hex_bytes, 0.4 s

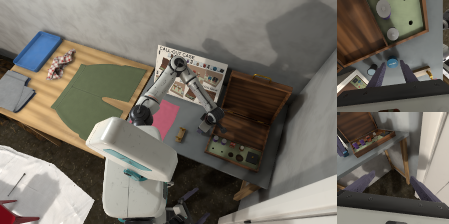R 68 1305 125, 63 56 53, 38 37 -85, 128. L 96 1264 531, -20 97 16, -63 0 -78, 53. Base. Camera 2114, -7 89 45, 100 8 0

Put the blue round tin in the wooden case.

8008008008008008000008028008037FC7F8800E6B800800800
